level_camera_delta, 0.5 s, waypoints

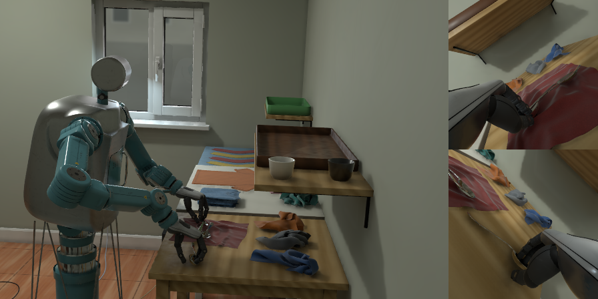R -81 692 1618, 7 100 1, 99 -7 9, 24, tips 15 27 124, 21 66 125, 4 66 125. L -65 685 1979, 32 93 -19, -94 34 10, 0, tips 16 -35 125, 22 -47 125, 4 -49 125. Base. Camera 710, 1 21 98, 100 -4 0

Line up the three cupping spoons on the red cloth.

R503500500500500500484t500508500i500492500m500491500 L500501500500500500526t499508500i498480501m500481499 B500500500
